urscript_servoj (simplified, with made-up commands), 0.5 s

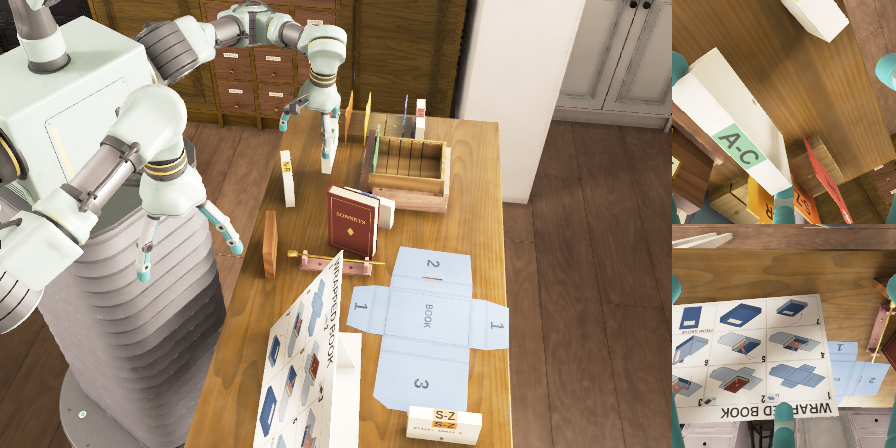R joints 104 22 -73 114 -117 131 139, 378 -59 348, 0 0 -100, 0 100 0, 142, tips 0 -82 147, 71 41 147, -71 41 147. L joints 133 119 -126 129 -153 141 171, 179 492 121, -12 -7 -99, -86 -49 14, 137, tips 0 75 146, 67 -38 146, -67 -39 146. Torso joints 372. Base. Camera 985 -456 1098, -43 55 -72, 79 61 0
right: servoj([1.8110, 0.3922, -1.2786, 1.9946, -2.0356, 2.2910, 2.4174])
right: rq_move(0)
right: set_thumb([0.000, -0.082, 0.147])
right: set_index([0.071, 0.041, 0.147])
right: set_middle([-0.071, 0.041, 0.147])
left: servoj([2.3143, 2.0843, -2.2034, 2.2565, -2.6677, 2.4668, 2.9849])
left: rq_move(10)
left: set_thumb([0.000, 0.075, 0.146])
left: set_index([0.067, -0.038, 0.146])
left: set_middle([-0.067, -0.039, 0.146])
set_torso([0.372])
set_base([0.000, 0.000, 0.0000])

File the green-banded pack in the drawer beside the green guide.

right: servoj([1.8141, 0.3914, -1.2780, 1.9916, -2.0337, 2.2927, 2.4152])
left: servoj([1.9937, 1.8632, -1.6865, 2.1936, -2.4767, 2.6298, 2.7950])
left: rq_move(39)
left: set_thumb([0.000, 0.074, 0.146])
left: set_index([0.057, -0.035, 0.148])
left: set_middle([-0.056, -0.035, 0.148])
set_torso([0.371])
set_base([0.000, 0.000, -0.0004])
